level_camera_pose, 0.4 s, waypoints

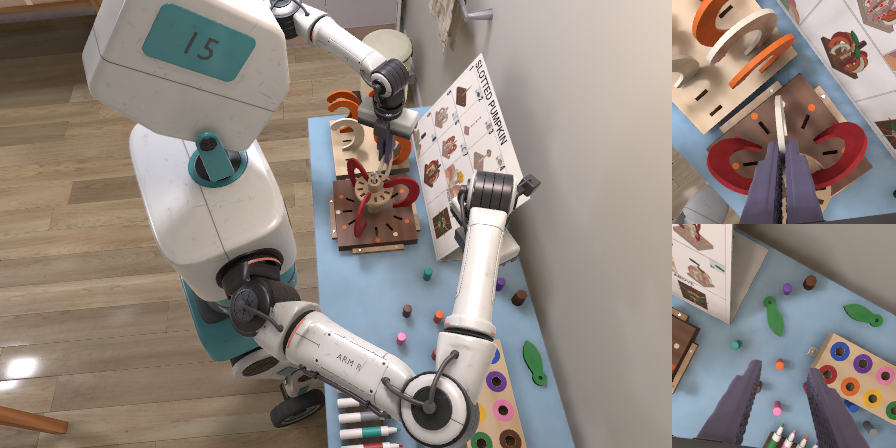R 221 834 383, 12 99 6, 41 0 -91, 47. L 71 960 732, 0 100 0, 90 0 -44, 5. Base. Camera 1138, -5 87 49, 100 6 0
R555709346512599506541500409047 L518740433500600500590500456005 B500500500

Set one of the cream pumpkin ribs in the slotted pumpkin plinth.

L518742433500600500590500457000
